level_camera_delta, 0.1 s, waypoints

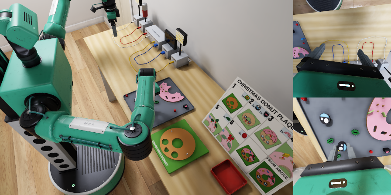R -36 864 666, 0 100 -1, 91 1 41, 31. L -232 666 1085, 0 100 0, -21 0 98, 110. Base. Camera 925, -4 77 63, 100 6 0

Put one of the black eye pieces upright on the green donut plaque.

R507491484500519500489 L500500500500500500500 B500501500
